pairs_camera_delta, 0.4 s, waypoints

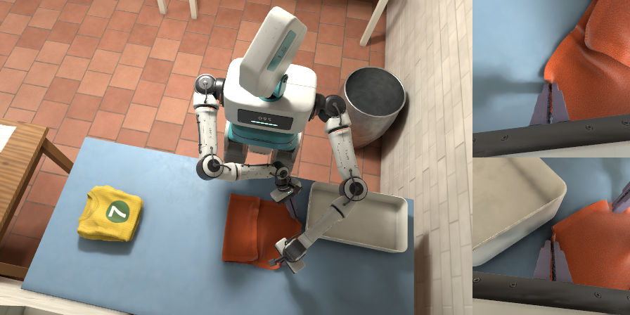R 259 254 1549, 32 78 53, -84 50 -22, 4. L 198 440 1470, -5 44 90, -56 -76 33, 5. Base. Camera 1536, 1 -41 -91

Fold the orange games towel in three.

R: position x=-6 y=-2 z=-8 rotation rx=+0.7 ry=-0.3 rz=+0.6 grip=-4 | L: position x=-3 y=-5 z=-5 rotation rx=+0.2 ry=+0.6 rz=-0.2 grip=+2 | base forward=+0 left=+0 turn_left=+0.0
